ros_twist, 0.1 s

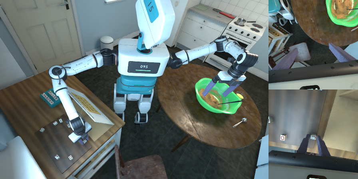R 457 -379 35, 0 1 -100, -73 68 0, 32. L 337 424 430, 0 0 -100, 0 100 0, 128. Base. Camera 805 -179 1003, -64 14 -75, 7 99 12

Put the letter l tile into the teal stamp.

right_twist: {linear: {x: -0.001, y: 0.000, z: -0.005}, angular: {x: 0.00, y: 0.00, z: 0.00}}
right_gripper: {position: 0.010}
left_twist: {linear: {x: 0.000, y: 0.000, z: 0.000}, angular: {x: 0.00, y: 0.00, z: 0.00}}
left_gripper: {position: 0.128}
cmd_vel: {linear: {x: 0.000, y: 0.000}, angular: {z: 0.00}}
